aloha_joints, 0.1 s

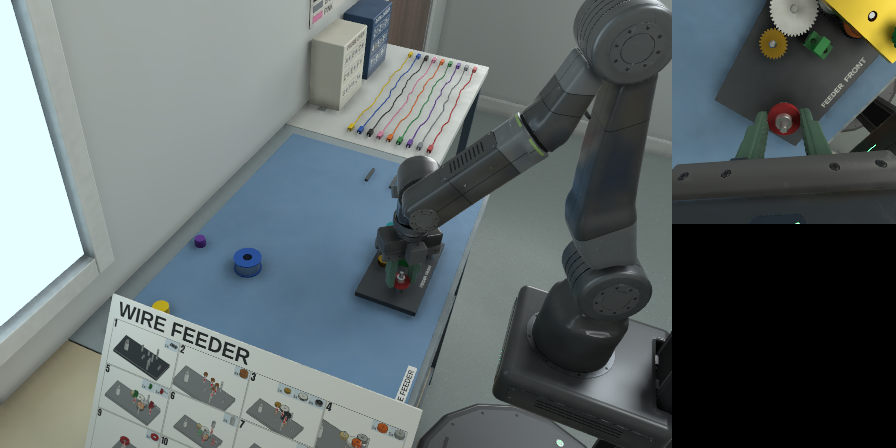R joints -20 24 114 0 42 70, 394 54 908, 0 0 -100, -76 -65 0, 34. Torso joints 440. Base. Camera 253 843 1688, 26 -72 -64, -92 -39 7
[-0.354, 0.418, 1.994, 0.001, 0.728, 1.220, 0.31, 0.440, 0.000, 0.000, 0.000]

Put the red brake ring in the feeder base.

[-0.353, 0.436, 1.996, 0.004, 0.710, 1.217, 0.23, 0.440, 0.000, 0.000, 0.000]
